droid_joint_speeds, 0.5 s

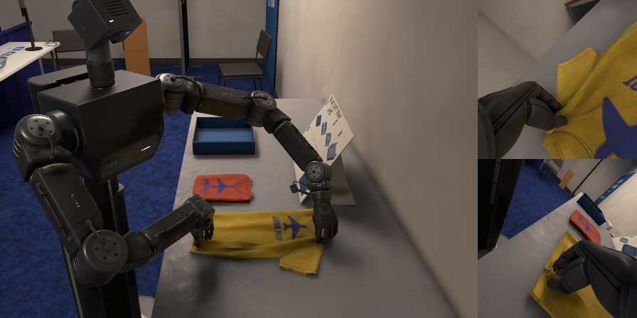R joints 54 15 -94 104 77 -57 -44, 265 95 13, 1 0 -100, -60 80 -1, 8, tips 12 26 105, 17 47 105, 3 47 105, -11 44 102, -23 44 92. L joints 64 57 -91 74 113 -34 -50, 555 318 14, 1 0 -100, -68 73 0, 3, tips 13 -30 106, 18 -46 106, 3 -45 106, -11 -40 102, -24 -44 92. Torso joints 748. Base. Camera 934 -640 808, -51 72 -46, 82 58 1

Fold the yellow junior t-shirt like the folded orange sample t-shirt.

[0.00, 0.00, 0.00, 0.01, 0.00, 0.00, 0.01, 1.00, 0.001, 0.002, 0.000, 0.000, -0.015, 0.000, 0.000, -0.013, 0.001, 0.000, -0.006, 0.000, 0.000, -0.003, 0.000, 0.00, 0.01, 0.00, 0.01, 0.00, 0.00, 0.00, 1.00, 0.008, -0.063, -0.032, -0.004, 0.034, -0.016, 0.001, 0.017, -0.008, 0.000, 0.000, 0.000, 0.000, 0.006, 0.000, 0.000, 0.000, 0.000, 0.000]
